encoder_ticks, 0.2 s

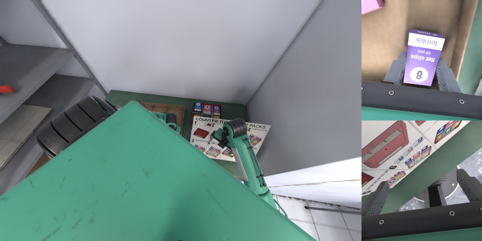R joints 24 5 -52 106 24 -115 60, 424 24 1010, 0 0 -100, 0 -100 0, 110. L joints 3 54 -48 111 38 -71 71, 348 321 854, 1 -1 -100, 41 -91 1, 48. Torso joints 882. Base. Camera 107 46 1658, 40 33 -85, 64 -77 0
2317,2107,1451,3252,2320,741,2729,110,2085,2661,1506,3305,2478,1240,2857,48,882,0,0,2048

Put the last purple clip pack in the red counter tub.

2317,2107,1451,3252,2320,741,2729,110,2096,2695,1524,3369,2511,1198,2862,38,882,0,0,2048
